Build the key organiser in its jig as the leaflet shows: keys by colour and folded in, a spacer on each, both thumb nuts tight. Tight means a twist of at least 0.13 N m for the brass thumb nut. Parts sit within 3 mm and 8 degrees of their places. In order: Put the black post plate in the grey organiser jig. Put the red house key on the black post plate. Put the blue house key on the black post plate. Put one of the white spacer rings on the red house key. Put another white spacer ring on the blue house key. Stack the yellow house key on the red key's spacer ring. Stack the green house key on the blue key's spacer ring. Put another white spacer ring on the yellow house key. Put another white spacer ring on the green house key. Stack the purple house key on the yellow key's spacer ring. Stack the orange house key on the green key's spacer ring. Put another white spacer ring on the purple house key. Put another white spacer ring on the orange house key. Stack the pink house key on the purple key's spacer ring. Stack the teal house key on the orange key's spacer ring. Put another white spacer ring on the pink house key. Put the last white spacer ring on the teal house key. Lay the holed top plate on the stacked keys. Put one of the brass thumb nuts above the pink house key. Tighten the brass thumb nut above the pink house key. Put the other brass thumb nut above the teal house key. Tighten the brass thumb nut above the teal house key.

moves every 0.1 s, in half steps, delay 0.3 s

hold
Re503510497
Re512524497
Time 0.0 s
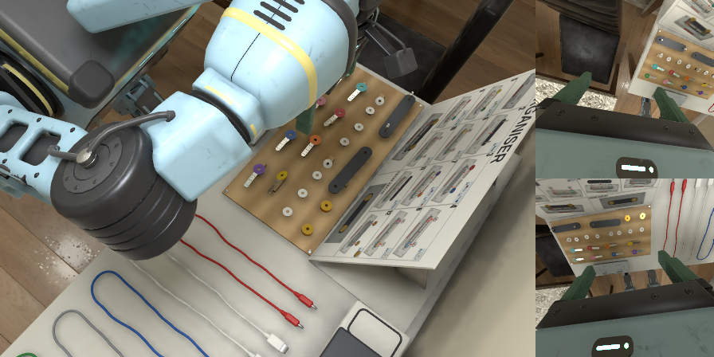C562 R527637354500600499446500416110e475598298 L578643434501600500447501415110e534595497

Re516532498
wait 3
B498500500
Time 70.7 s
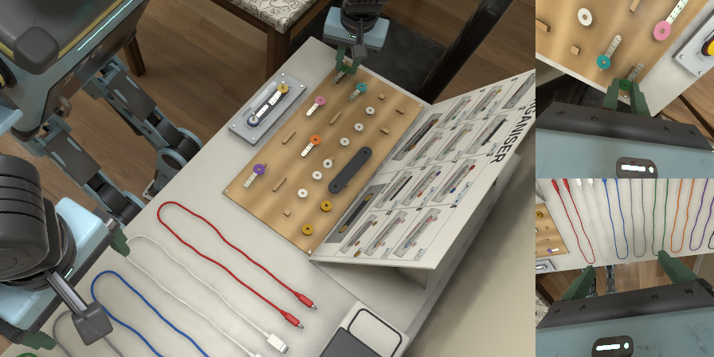C562 R457637286501600499446500416110e388616271 L549696416501600500407501536020e539638493

L453494471500590500500
L453498471500592500500
L454500472500592500500
L453500471500592500500e512496464
L453500471500590500500e511494462
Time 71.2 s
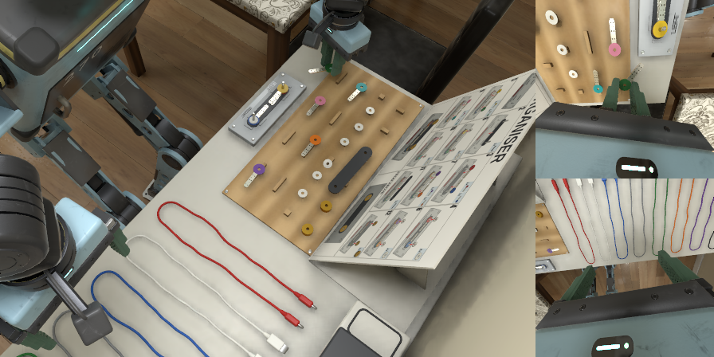C562 R457637286501600499446500416110e389616271 L538690410501600500456500590020e542636487

L453500471500592500500e511498462
L453500471500592502500e511500460
L453500471500590502500e510500458
L453500471498590500500e508500457
L453500471498592500500e507500453
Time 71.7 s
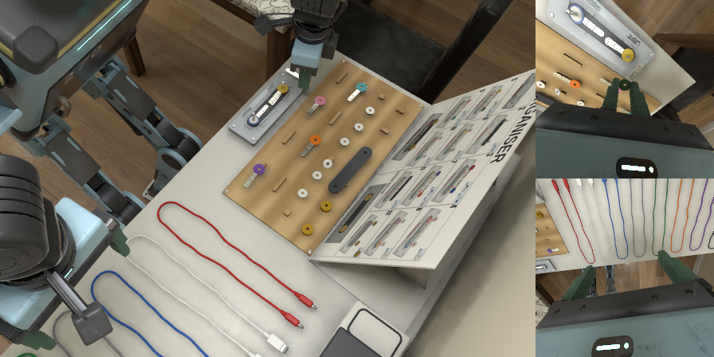C562 R457637286501600499446500416110e388616271 L527690402501600500533499594020e544635478

L454500472500592500500e505500447
L454500472500592500500e506500449
L453500471498592500500e501500446
L456498472498588500500
L463498476500572500500
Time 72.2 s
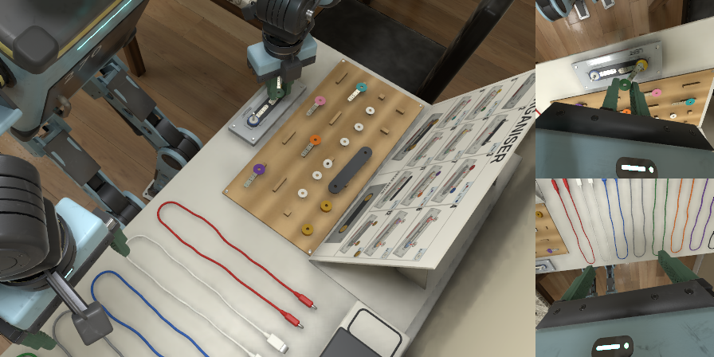C562 R457637286501600499446500416110e389616271 L513690393501600500596499527020e547635462

L473502484500552500500
L487500491500528500500
hold
hold
L498506492500494500500
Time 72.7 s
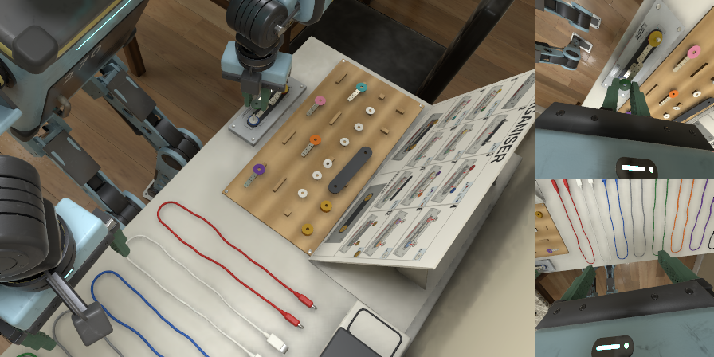C562 R457637286501600499446500416110e388616271 L504690388501600500595499469020e547635452

L494512485500492500500
L495514487
L499512494
L500510500
L500512500
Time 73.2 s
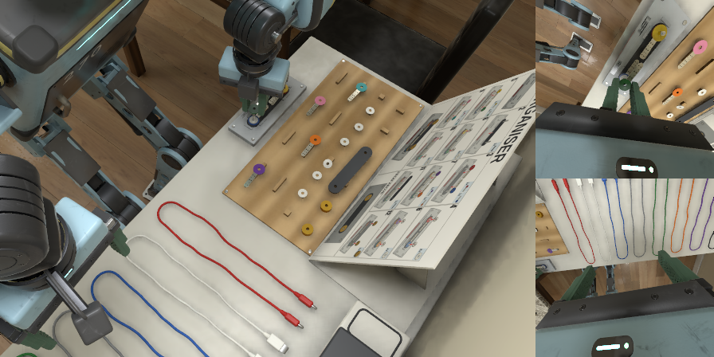C562 R457637286501600499446500416110e388616271 L503692386501600501596499472020e546637449

L500522500
L500530500500498500500
L500522500
L500512500
hold
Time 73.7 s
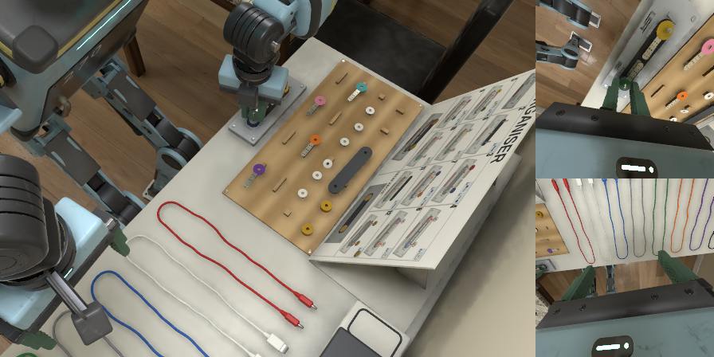C562 R457637286501600499446500416110e388616271 L503697386501600500596499473020e546639449

hold
L500500500500500500510
L500500500500500500509
hold
hold
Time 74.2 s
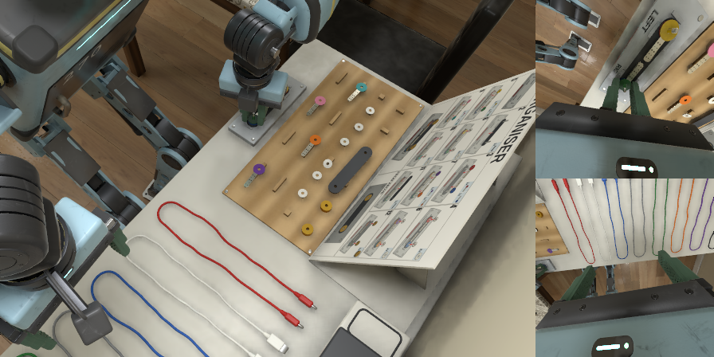C562 R457637286501600499446500416110e388616271 L503699386501600500596499473022e546641449

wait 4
L500494500
L500466500
L504442501500500500496e503460503
L522450505500492500500
L547474505500482500500
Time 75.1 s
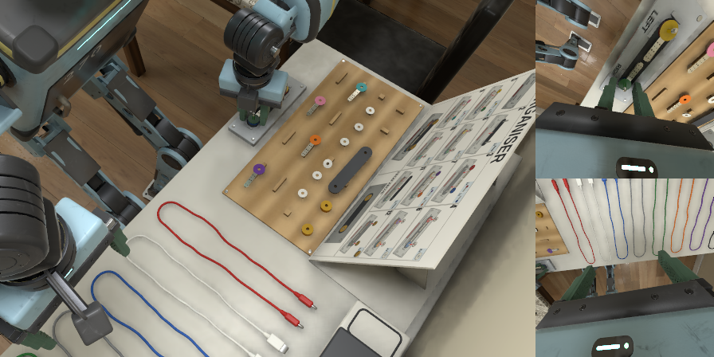C562 R457637286501600499446500416110e388616271 L503696386501600500596499473029e546639449

L574492508500470500500
L596498511500462500500
L602500513500460500500
L604500513500460500500
L604502513500460500500e497496538
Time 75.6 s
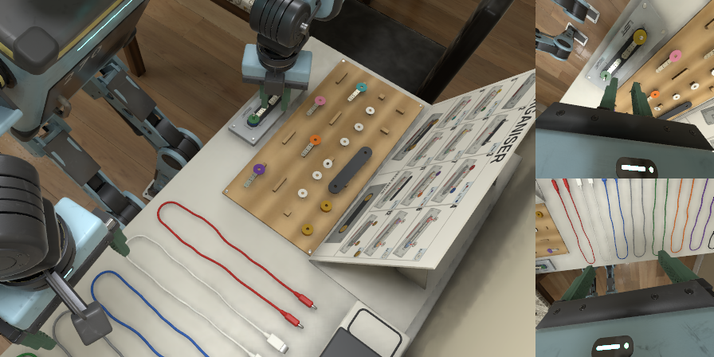C562 R457637286501600499446500416110e388616271 L519689388501600500600499494025e547635459

L604504513500458500500e497494530
L606514512500458498500
L600528514501460498500
L582532512502468500500
L559528506500478498500
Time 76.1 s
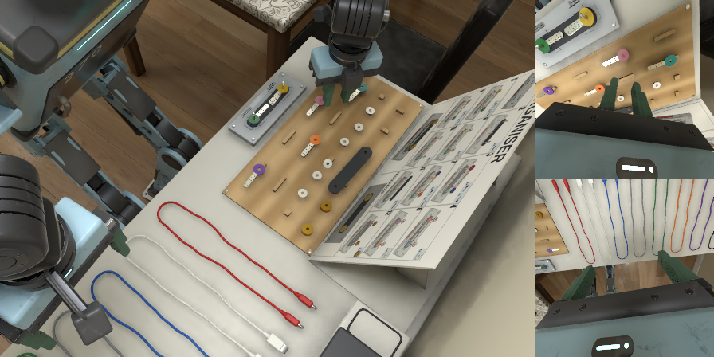C562 R457637286501600499446500416110e388616271 L547690391501600500595499533025e546635468

L532516502500488498500
hold
hold
hold
L500510500
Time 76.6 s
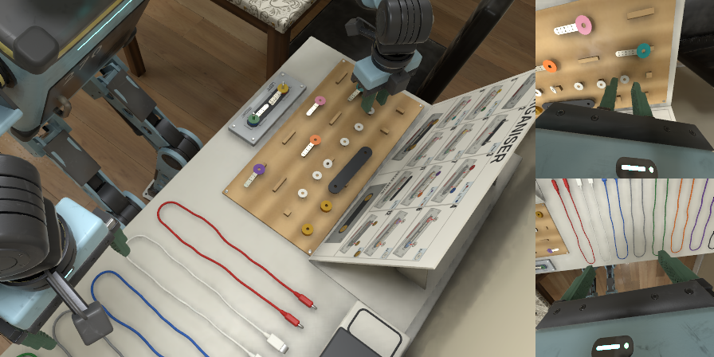C562 R457637286501600499446500416110e388616271 L561695393501600501587499549025e546638469

L499518502
L499522502
L500520500
L500514498
L500508498
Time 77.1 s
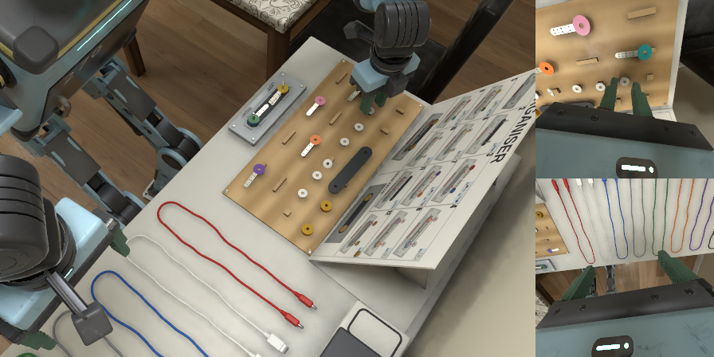C562 R457637286501600499446500416110e388616271 L561698393501600501587499549025e546639469

hold
hold
L500500500500500498486
hold
hold
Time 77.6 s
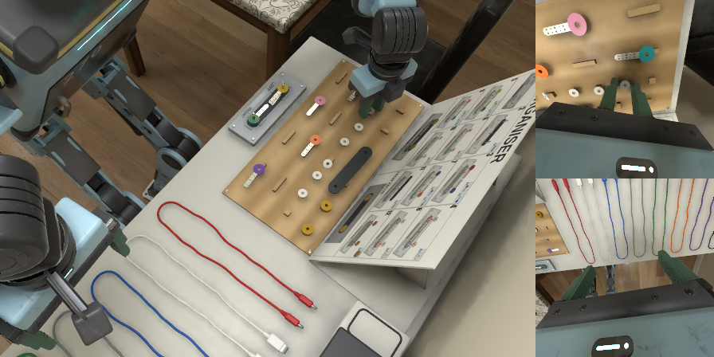C562 R457637286501600499446500416110e388616271 L561701393501600501587499549025e546640468

hold
hold
L500500500500500500494
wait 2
L500488500
L496474501500498500500
L479460507500492500500e500478508
L456454513500486502500e499474519
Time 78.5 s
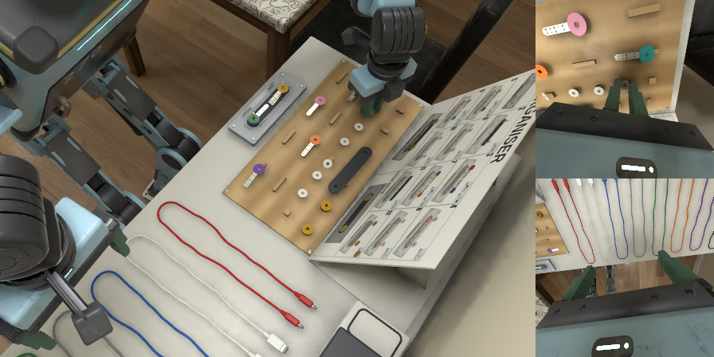C562 R457637286501600499446500416110e388616271 L561700393502600501587498549015e546640469

L429464520500478502500e496482526
L407480525500472502500e495494528
L398494530500468502500e494498526
L398500530500468502500e495500522
L398500528500468502500e497500513
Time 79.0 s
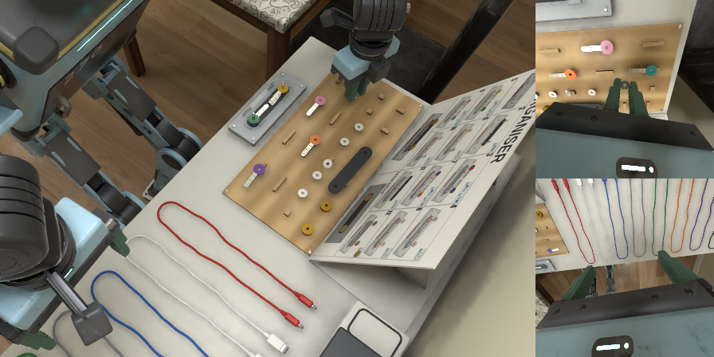C562 R457637286501600499446500416110e388616271 L546690397502600500578498563015e545635474

L402502527500468502500e499500504
L419502523500474502500
L442500517500482502500
L469500508
hold
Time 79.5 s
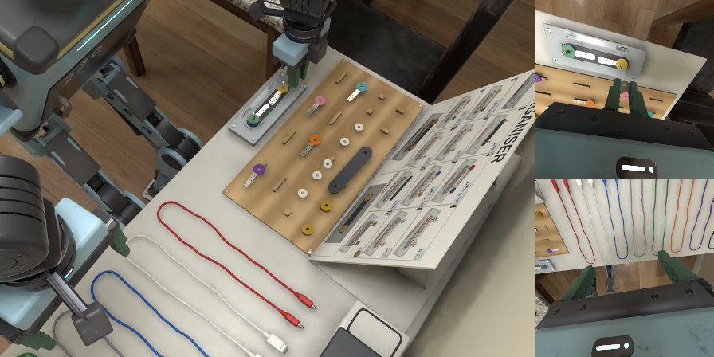C562 R457637286501600499446500416110e389616271 L520690405501600500557499582015e545635478

hold
hold
L505508497
L511514493
L509514494
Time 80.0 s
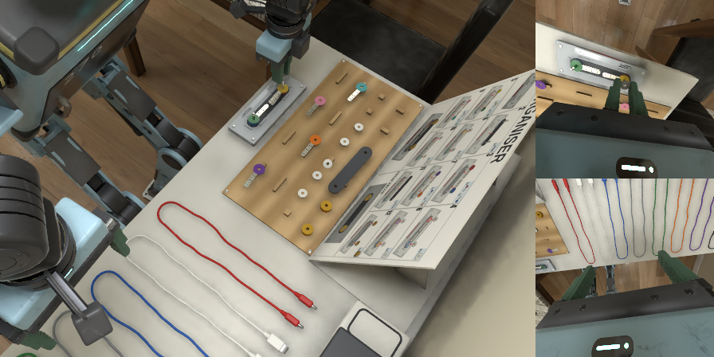C562 R457637286501600499446500416110e389616271 L516690406501600500554500584015e545635477

L503510497
L502510500
L500512500
L500518500500498500500
L500524500
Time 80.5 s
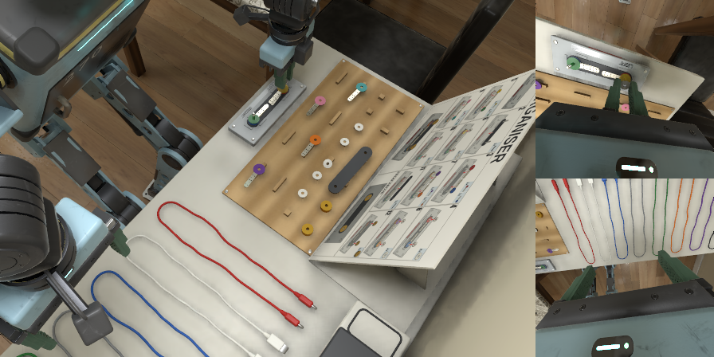C562 R457637286501600499446500416110e389616271 L518694404501600500554500584015e545637477

L500518500
L500510500
hold
L500502500
hold
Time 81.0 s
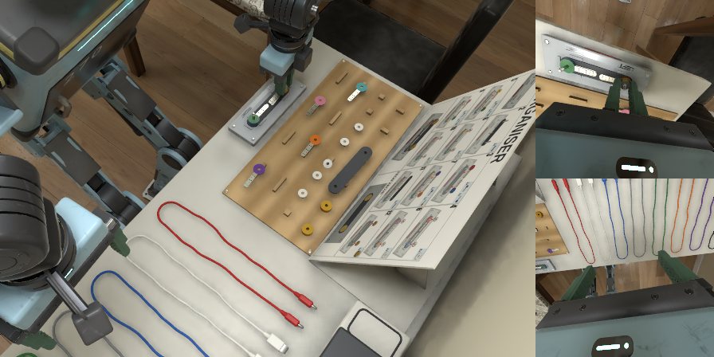C562 R457637286501600499446500416110e389616271 L518698405501600500553500585015e545640477

hold
L500500500500500500510
L500500500500500500509
hold
hold
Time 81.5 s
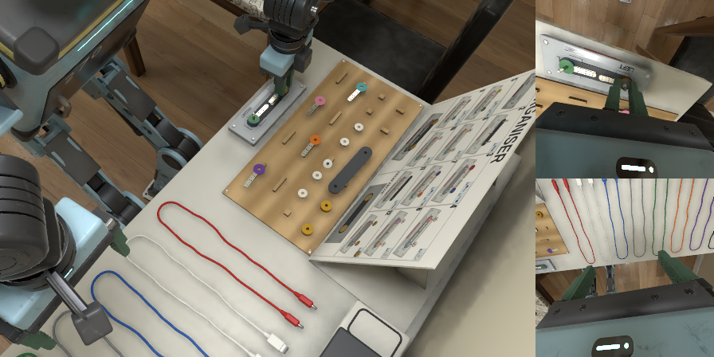C562 R457637286501600499446500416110e389616271 L518698404501600500553500585017e545640477

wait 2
L500452500
L501412498
L503428479500498500500
L505466453502494500500e510478450
L510488425502488500500e511486423
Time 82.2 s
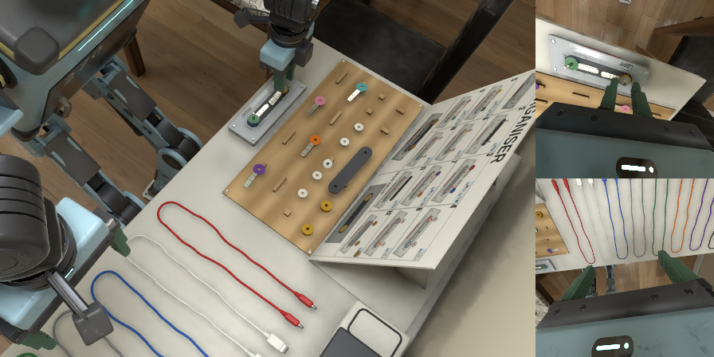C562 R457637286501600499446500416110e389616271 L518689404501600500553500585024e545635477

L515498403500486500500e507490405
L515500395500486500500
L515500395498484500500
L513502398498484500500
L515502397500484500500
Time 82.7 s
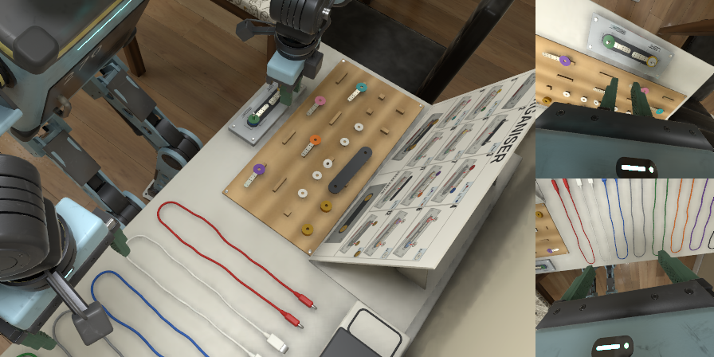C562 R457637286501600499445500416110e388616271 L521684383501600501544499590024e547631455

L515502395500484500500
L513502398498486499500
L510510417498488499500
L508524442498490500500e481506449
L507548469
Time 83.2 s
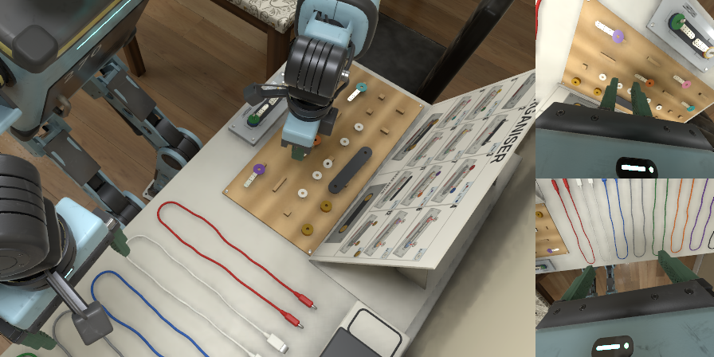C562 R457637286501600499446500416110e388616271 L524684355501600501531499595024e542632430

L504562491
L500544500500500498500
hold
L500502500
hold
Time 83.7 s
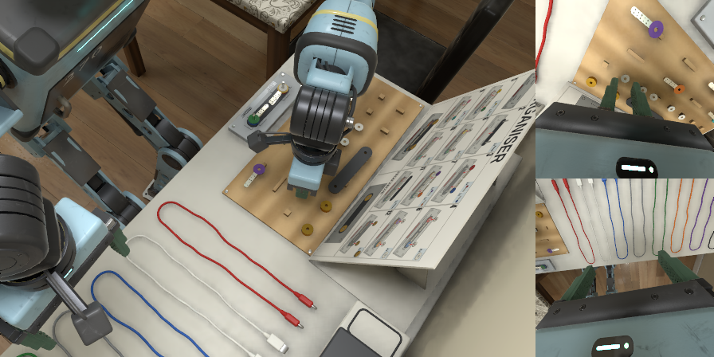C562 R457637286501600499446500416110e389616271 L526695347501600501526499596024e539638423

hold
hold
L500508500
L502518500
L502520501
L500518502
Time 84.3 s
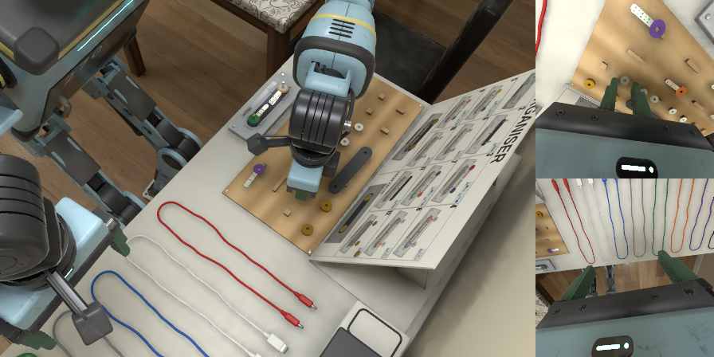C562 R457637286501600499446500416110e389616271 L526696347501600500526499596024e539638423

L500514500
L500508500
L500504500
hold
hold
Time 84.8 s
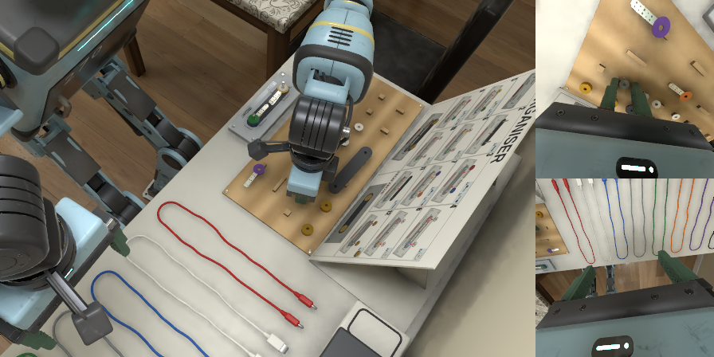C562 R457637286501600499446500416110e389616271 L526700348501600501526499596024e539641423

L500500500500500500487
hold
hold
hold
hold
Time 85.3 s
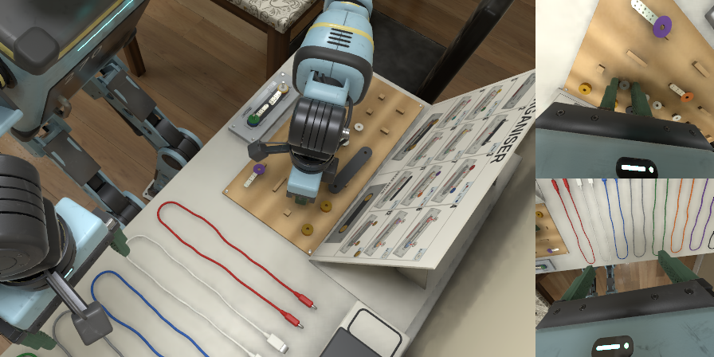C562 R457637286501600499446500416110e389616271 L526701348501600501526499596015e539641423

L500498498500500500494
hold
L500500500
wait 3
L500488500
L497474503500498500500
L488460517500492500500
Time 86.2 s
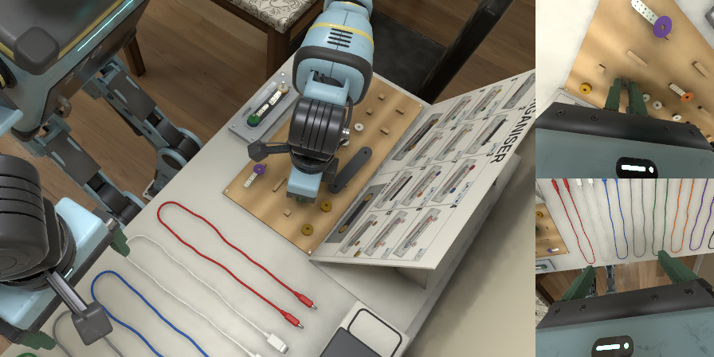C562 R457637286501600499446500416110e389616271 L526701348502600501526499596015e539641423

L477454539500484500500e514470531
L462464561500474500500
L450482579500466502500
L445494586502462501500
L444498588502460501500
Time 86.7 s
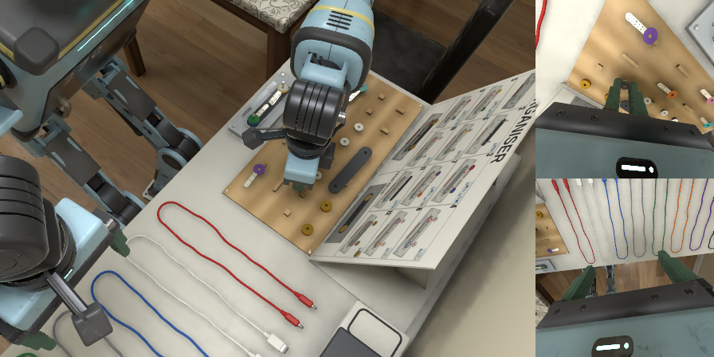C562 R457637286501600499446500416110e388616271 L522692353502600500518500598015e542635430

L443500586502460501500e514496554
L447500584502462501500e510494547
L456500569502470500500e507498535
L467502550500478500500e502500522
L484502525500488502500
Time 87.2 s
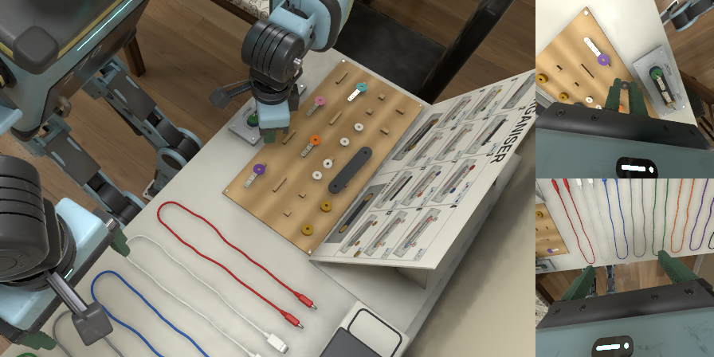C562 R457637286501600499446500416110e388616271 L507690376501600500482501598015e546635444

L496500507
hold
L500500500
L500502500
L507508502
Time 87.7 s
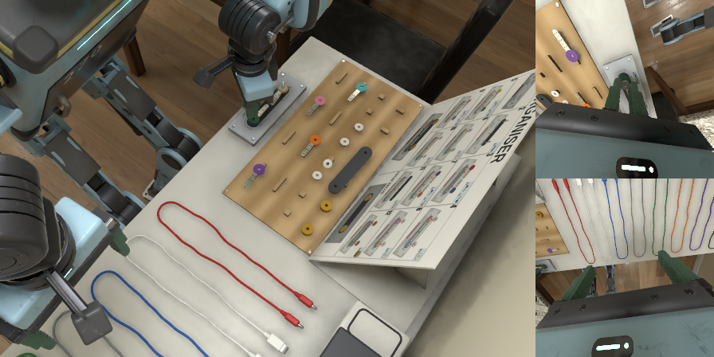C562 R457637286501600499446500416110e388616271 L502690385501600500468500595015e546635448

L511514503
L509514504
L504512501
L502510500
L502510500
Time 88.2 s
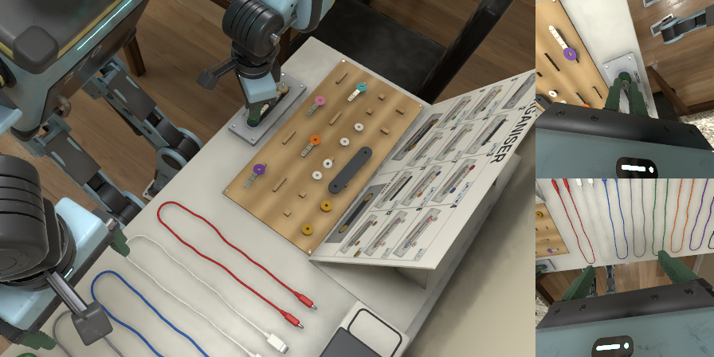C562 R457637286501600499446500416110e388616271 L503693386501600500469500595015e546636450

L500518500
L500524500
L500518500
L500510500
hold
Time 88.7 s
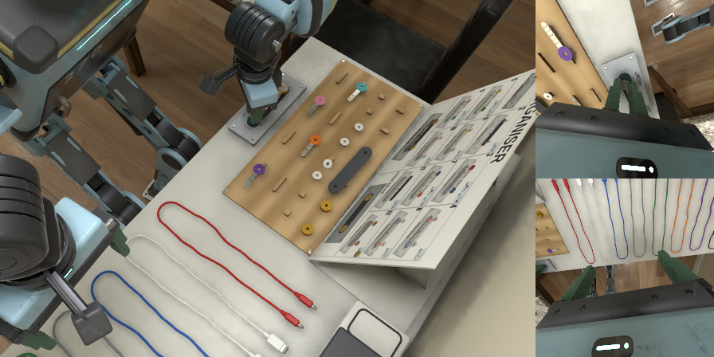C562 R457637286501600499446500416110e388616271 L503697386501600500469500595015e546639450

hold
hold
L500500500500500500510
L500500500500500500509
hold
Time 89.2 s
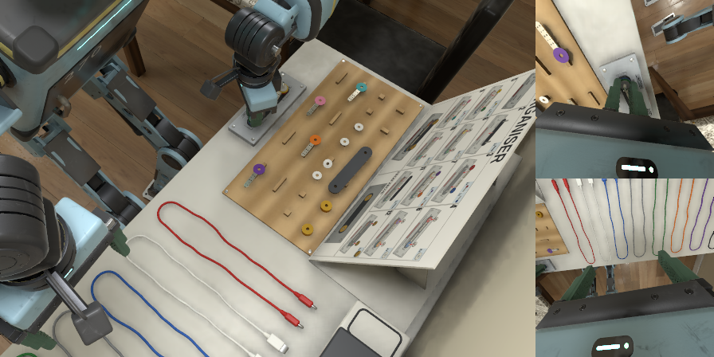C562 R457637286501600499446500416110e388616271 L503698386501600500469500595015e546640450

hold
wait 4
L500496500
L500476500
L500450500500500500506
L502452485500490500500
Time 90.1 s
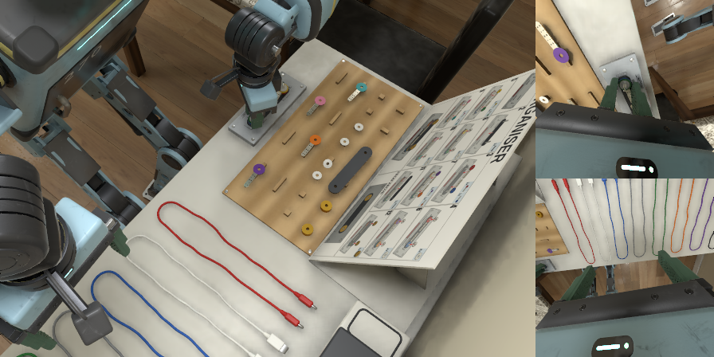C562 R457637286501600499446500416110e388616271 L503698386501600500469500595024e546640450

L504472468502478500500
L505490447502464500500
L505498429500452500500e489494439
L507512422500446500500e486500436
L507524420500444500500
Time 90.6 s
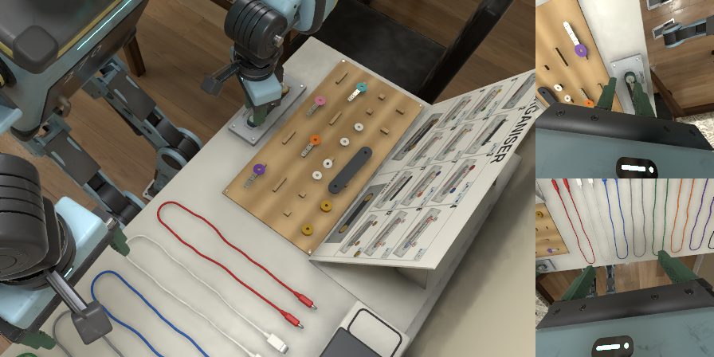C562 R457637286501600499446500416110e388616271 L504689379501600501454500589030e546635444

L506530433500454500500
L504530451498466500500
L503520472498480500500
hold
hold
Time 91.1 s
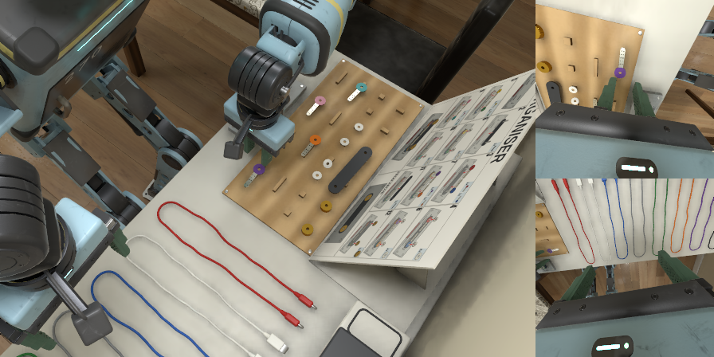C562 R457637286501600499446500416110e389616271 L506694362501600501422500562030e542637430

hold
L500508502
L502516501
L502520501
L500518500
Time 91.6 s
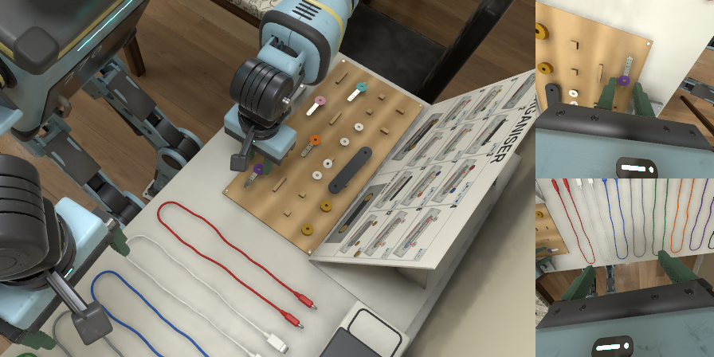C562 R457637286501600499446500416110e389616271 L506696359501600500418500557030e541639428

L500514500
L500508500
hold
hold
L500500500500500498486
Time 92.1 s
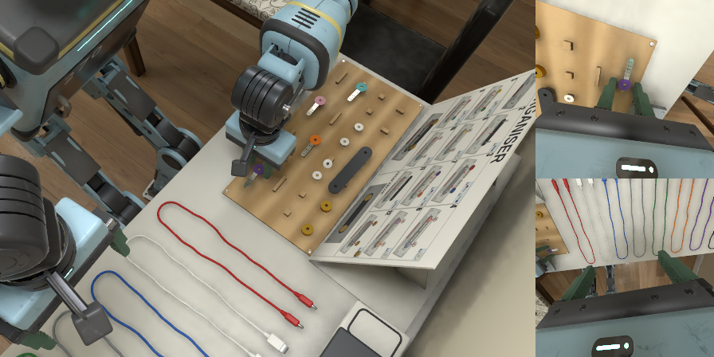C562 R457637286501600499446500416110e389616271 L506701360501600500418500558030e541641428

hold
hold
L500500500500500500491
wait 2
L500488500
L501474504
L505460521
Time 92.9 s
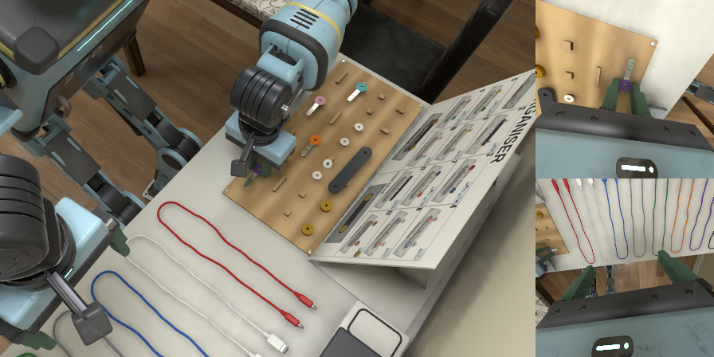C562 R457637286501600499446500416110e389616271 L506701360502600500418501557021e541641428

L511454543
L516464570500502502500e522474569
L521480590502504501500e522482587
L523492599502504500500e519492600
L523498599502504500500e511498602
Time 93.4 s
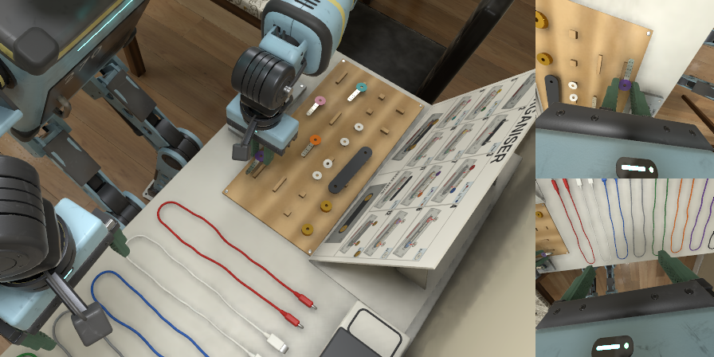C562 R457637286501600499446500416110e388616271 L508692366501600500418501558021e544636437

L523502599502504500500e504500604
L522502595e498498606
L518502578500502500500
L514498554500502500500
L507500527
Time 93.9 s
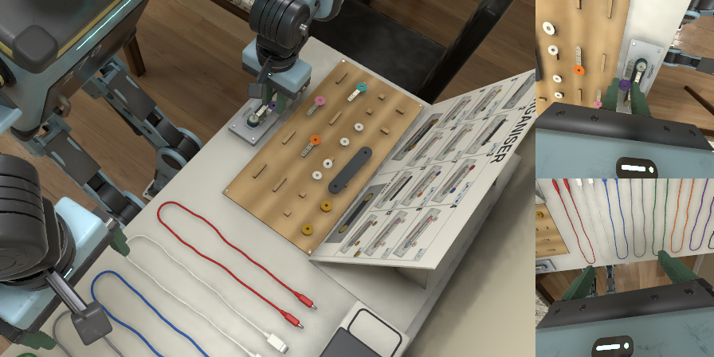C562 R457637286501600499446500416110e388616271 L514690393501600500420501561021e547635465

L502502508
L500500500
hold
L500500502
L506506507500502500500
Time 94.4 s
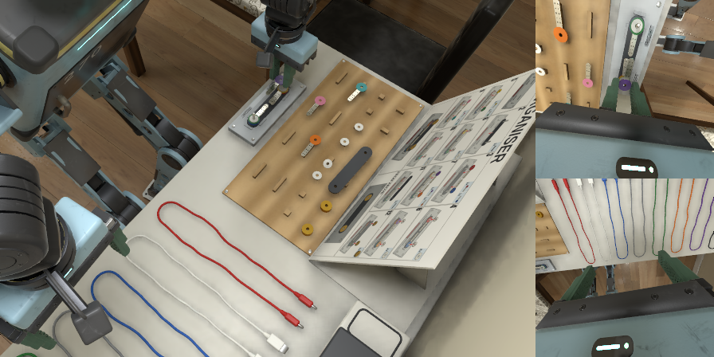C562 R457637286501600499445500416110e388616271 L516690403501600500421501561021e545635474

L509512510
L508514508
L503512503
L500510500
L500512500
L500518500
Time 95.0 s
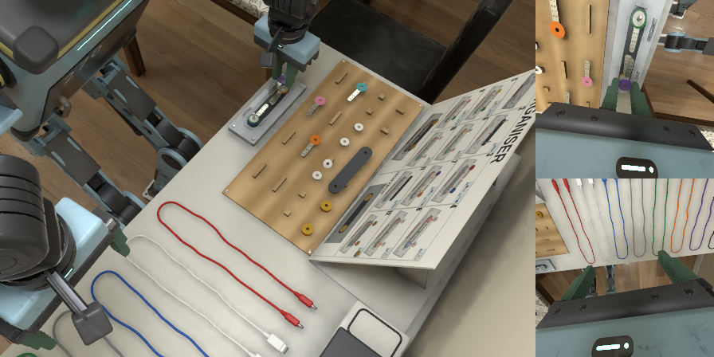C562 R457637286501600499446500416110e388616271 L518693405501600500422501562021e545636477

L500522500
L500518500
L500510500
L500504500
hold
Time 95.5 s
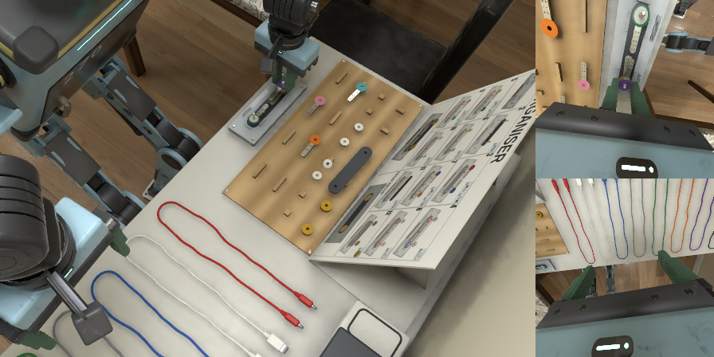C562 R457637286501600499446500416110e388616271 L518697405501600500422501562021e545639477

hold
L500500500500500500510
L500500500500500500508
hold
hold
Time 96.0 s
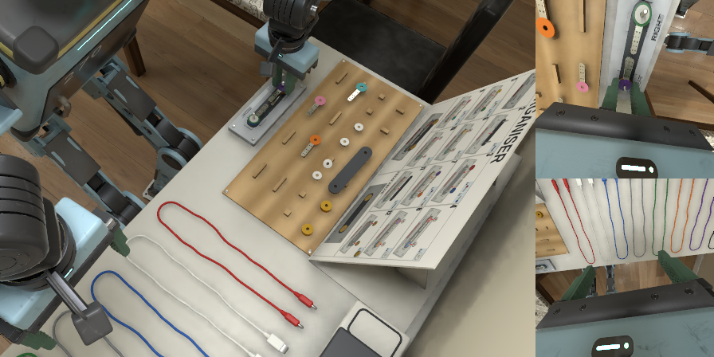C562 R457637286501600499446500416110e388616271 L518698405501600500422501562021e545639477

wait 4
L500496500
L500474500
L501450498
L508454483500506500500
L520474464500512500500e506480467
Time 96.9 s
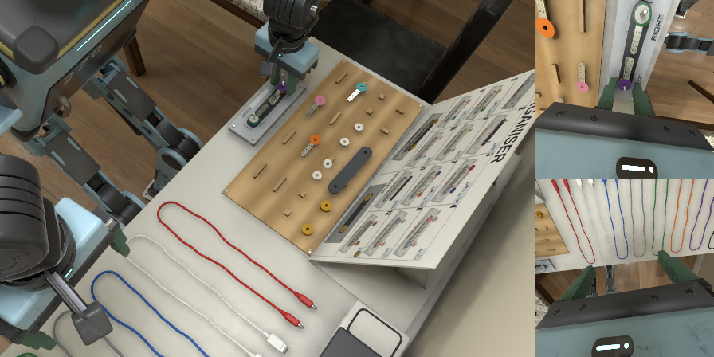C562 R457637286501600499446500416110e388616271 L518697405501600500422501562029e545638477

L532490440500520500500
L540498422500526500500
L544512413500528500500
L544528413500528500500
L538534429500522500500
